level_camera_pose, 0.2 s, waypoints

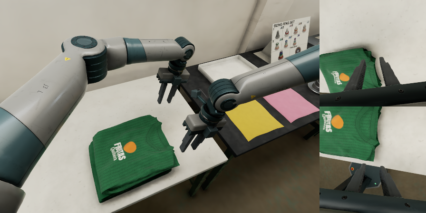R 108 545 282, -25 97 -9, 91 26 32, 40. L 22 544 525, -24 97 -9, 91 26 32, 40. Base. Head 0 48. Camera 737, 0 75 67, 100 0 0
R527636320475597491591526532040 L505636381476597491591526532040 B500500500 E500500

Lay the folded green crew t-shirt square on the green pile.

done
